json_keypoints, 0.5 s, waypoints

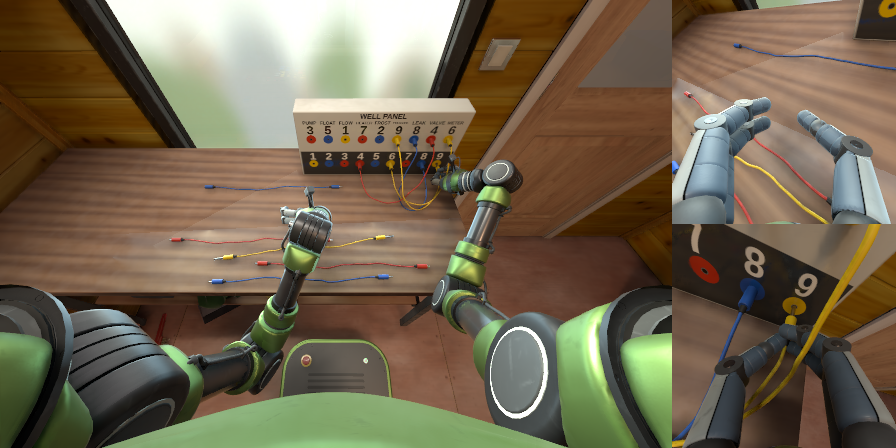R 704 -376 65, 84 0 -55, 25 -89 38, 0, tips 0 -6 145, 12 3 145, -12 9 147. L 514 128 90, 59 59 -54, 45 -80 -38, 29, tips 0 24 145, 12 -22 146, -12 -22 146. Base. Head 0 56. Camera 104 -1 638, 55 0 -83, 0 -100 0
{"right": {"points": [603.4, -376.8, 130.5, 701.5, -367.5, 61.2, 706.4, -385.4, 68.7], "thumb": [0.0, -5.9, 144.8], "index": [11.5, 3.2, 144.8], "middle": [-11.5, 9.0, 147.4]}, "left": {"points": [442.9, 56.5, 155.4, 525.1, 108.1, 80.8, 503.0, 147.3, 99.4], "thumb": [0.0, 23.6, 145.4], "index": [11.5, -22.4, 146.5], "middle": [-11.5, -22.0, 146.5]}, "base": [0.0, 0.0, 0.000], "head": [0.001, 0.981]}

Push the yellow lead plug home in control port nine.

{"right": {"points": [621.3, -375.7, 133.2, 719.5, -366.3, 64.0, 724.4, -384.2, 71.5], "thumb": [0.0, 12.9, 134.3], "index": [11.5, -8.1, 139.3], "middle": [-11.5, -9.8, 138.3]}, "left": {"points": [442.8, 56.2, 155.3, 525.1, 107.6, 80.6, 502.8, 147.1, 99.4], "index": [11.5, -21.9, 147.0], "middle": [-11.5, -22.4, 146.6]}, "base": [-0.3, 0.8, 0.000]}
